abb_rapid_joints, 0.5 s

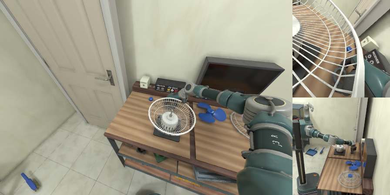R joints 86 53 -108 69 128 -42 -56, 628 -273 29, 0 0 -100, 60 80 0, 48, tips 15 15 124, 24 77 125, 6 77 125, -10 40 60, -21 39 54. Torso joints 714. Base. Camera 137 -17 592, 74 -10 -67, -14 -99 0
MoveAbsJ [85.6,52.6,-108.1,69.0,127.7,-42.4,-56.5], vmax, fine, tool0;
g_MoveTo 47.6;
Set_thumb [14.9,14.5,124.2];
Set_index [23.9,76.9,125.3];
Set_middle [5.9,77.4,125.0];
Set_ring [-9.6,40.0,60.3];
Set_little [-21.0,39.1,54.5];
Set_torso [713.8];
Set_base [0.0,0.0,0.0];

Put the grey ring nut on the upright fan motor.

MoveAbsJ [90.3,52.0,-104.9,66.1,130.1,-56.7,-66.6], vmax, fine, tool0;
g_MoveTo 32.8;
Set_thumb [15.9,31.8,121.3];
Set_index [22.9,68.0,124.2];
Set_middle [5.9,68.6,123.0];
Set_ring [-10.5,41.7,56.0];
Set_little [-21.0,40.1,52.5];
Set_torso [716.2];
Set_base [-0.2,0.0,0.0];
